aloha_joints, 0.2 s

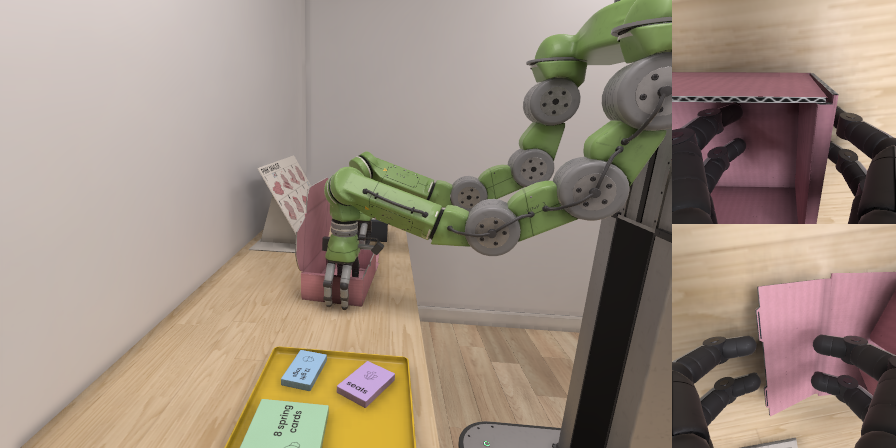R joints 8 9 40 60 135 137 39, 559 -240 23, 4 10 -99, 12 99 11, 45, tips 19 -30 131, 18 31 131, -18 32 131, -18 -29 131. L joints -14 22 25 60 132 133 47, 580 65 17, 2 -2 -100, 15 99 -2, 75, tips 19 45 147, 18 -45 147, -18 -46 146, -18 45 146. Torso joints 673. Base. Camera 500 915 418, 11 -96 -26, -99 -11 1
[-0.251, 0.380, 0.440, 1.039, 2.302, 2.322, 0.821, 0.59, 0.019, 0.045, 0.147, 0.018, -0.045, 0.147, -0.018, -0.046, 0.146, -0.018, 0.045, 0.146, 0.144, 0.156, 0.692, 1.046, 2.350, 2.390, 0.679, 0.36, 0.019, -0.030, 0.131, 0.018, 0.031, 0.131, -0.018, 0.032, 0.131, -0.018, -0.029, 0.131, 0.673, 0.000, 0.000, 0.000]

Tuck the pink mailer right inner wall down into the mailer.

[-0.277, 0.376, 0.402, 1.043, 2.292, 2.254, 0.893, 0.71, 0.018, 0.045, 0.146, 0.018, -0.060, 0.148, -0.018, -0.046, 0.146, -0.018, 0.045, 0.147, 0.156, 0.169, 0.635, 1.056, 2.414, 2.319, 0.717, 0.37, 0.019, -0.032, 0.131, 0.018, 0.032, 0.131, -0.018, 0.031, 0.131, -0.018, -0.032, 0.131, 0.672, 0.000, 0.000, 0.000]
